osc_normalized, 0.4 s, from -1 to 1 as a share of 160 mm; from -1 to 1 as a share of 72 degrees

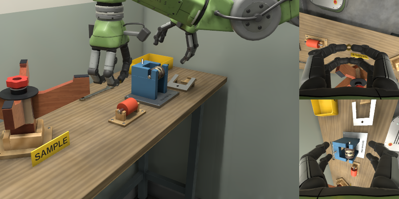R 434 -58 171, 41 -6 -91, -91 -1 -41, 97, tips 18 -57 147, 18 56 147, -18 56 147, -18 -57 147. L 389 353 182, 0 0 -100, -18 98 0, 8, tips 18 11 131, 18 -13 130, -18 -6 130, -18 6 129. Base. Camera -32 922 447, 45 -80 -39, -87 -50 3

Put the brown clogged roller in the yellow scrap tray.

[-0.007, 0.245, -0.090, 0.037, -0.067, 0.008, -0.54, 0.000, 0.000, 0.000, 0.000, 0.000, 0.000, 0.000, 0.000, 0.000, 0.000, 0.000, 0.000, 0.000, 0.000, 0.000, 0.000, 0.000, 0.000, 1.00, 0.000, 0.000, 0.000, 0.000, 0.000, 0.000, 0.000, 0.000, 0.000, 0.000, 0.000, 0.000, 0.000, 0.000, 0.000]
